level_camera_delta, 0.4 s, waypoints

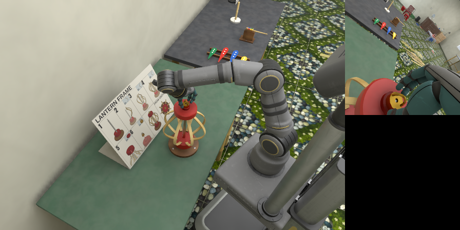R 55 760 701, 1 100 0, 75 0 66, 33, tips 10 16 105, 20 61 105, 5 61 106. Base. Camera 1066, 0 77 64, 100 0 0

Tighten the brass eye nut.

R500492500500463500504t502498500i500503500m500503500 B500500500
